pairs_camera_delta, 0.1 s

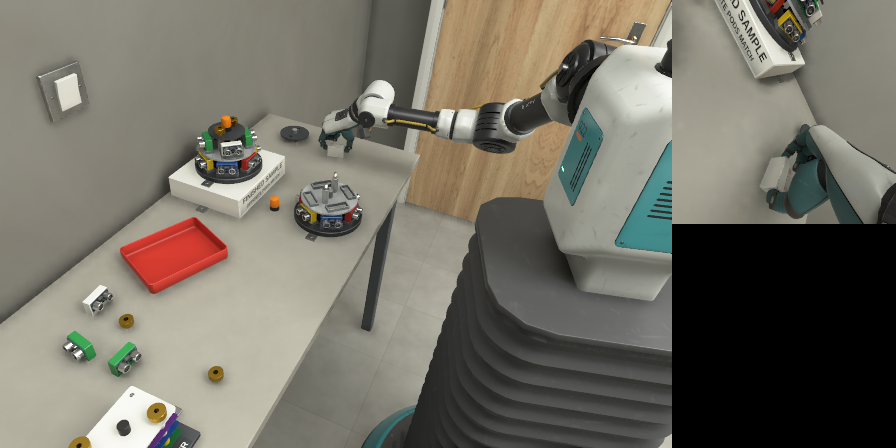R -2 -222 1406, -2 52 85, -99 -14 7, 30, tips 15 15 124, 15 76 125, 6 43 74, -10 40 66, -21 39 60. Base. Camera 737, 7 -78 -63

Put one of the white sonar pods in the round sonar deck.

position x=+0 y=+0 z=+0 grip=-17 thumb thumb_x=+1 thumb_y=+12 thumb_z=-1 index index_x=+1 index_y=-11 index_z=-2 middle middle_x=+0 middle_y=+0 middle_z=-3 ring ring_x=+0 ring_y=+0 ring_z=-3 little little_x=+0 little_y=+0 little_z=-3 | base forward=+0 left=+0 turn_left=+0.0
